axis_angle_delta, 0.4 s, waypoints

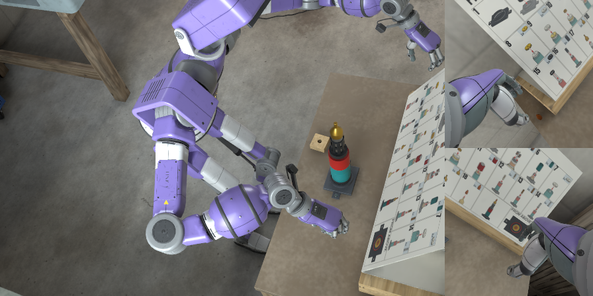R 472 -292 185, 0 0 -100, 100 0 0, 43, tips 15 7 124, 15 86 125, 7 44 75, -10 40 66. L 597 317 166, 3 -2 -100, -94 34 -3, 48, tips 15 -15 124, 24 -78 125, 6 -79 125, -10 -40 66. Base. Camera 709 -817 1527, -38 42 -82, 91 35 -23

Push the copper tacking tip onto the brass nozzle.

right position: 0.0 0.0 0.0; gripper: 4.3; thumb: -0.1 0.0 0.0; index: 0.0 0.0 0.1; middle: 0.0 0.0 -0.1; ring: 0.0 0.1 -0.1
left position: 0.8 0.3 -10.5; rotation: 0.40 -0.84 -0.38 0.5; gripper: 4.8; thumb: 0.0 0.1 0.0; middle: 0.0 -0.1 0.0; ring: 0.0 0.0 0.0
base: 0.0 0.0 0.0
